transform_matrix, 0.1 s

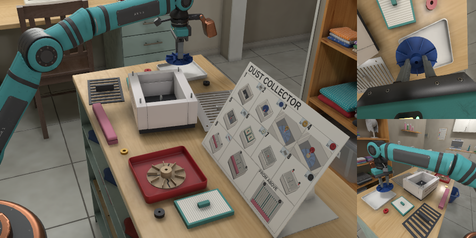R 953 -162 108, 0 0 -100, 54 84 0, 30. Camera -144 -1240 775, 60 59 -54, 70 -71 1
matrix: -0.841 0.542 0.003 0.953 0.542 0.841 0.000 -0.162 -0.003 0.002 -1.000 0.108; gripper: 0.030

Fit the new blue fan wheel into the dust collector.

matrix: -0.840 0.542 0.000 0.883 0.542 0.840 -0.001 -0.205 -0.001 0.000 -1.000 0.155; gripper: 0.021
